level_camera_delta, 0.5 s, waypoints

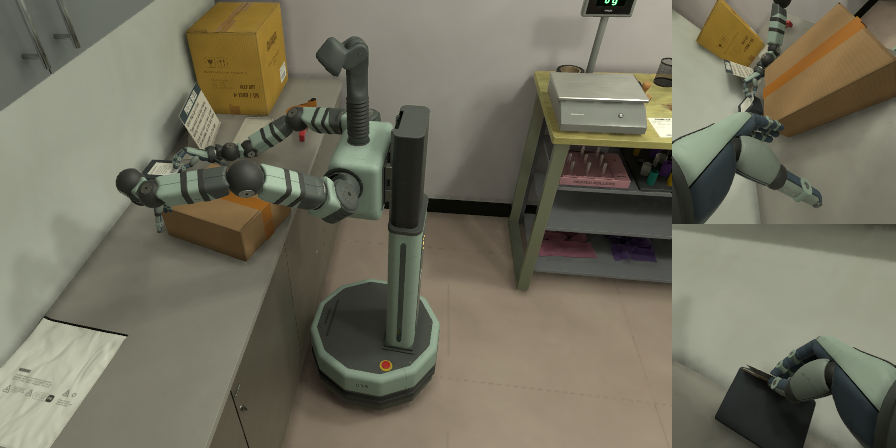R -620 1012 1552, -71 46 -53, -58 -81 9, 0, tips 13 33 104, 17 42 104, 3 47 106, -10 49 103. L -522 890 1104, 1 100 -9, 2 -9 -100, 81, tips 13 11 103, 18 -89 104, 3 -90 105, -11 -90 103. Base. Camera 1895, -3 64 76, 100 4 0

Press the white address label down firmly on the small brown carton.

R504486499500500499500t500508497i500496498m500494497r500498499 L499500500t500500500i500500500m500500500r500500500 B500500500
